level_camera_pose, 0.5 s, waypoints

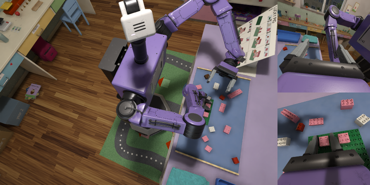R 354 1033 293, 69 67 -27, -36 0 -93, 40. L 327 757 323, -55 7 -83, -84 -10 54, 94. Base. Camera 1077, -12 92 37, 99 13 0
R588758323569567473464500407040 L582689331445507417416490554094 B500500500

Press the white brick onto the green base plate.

R585732317570567474466500406040 L582690331
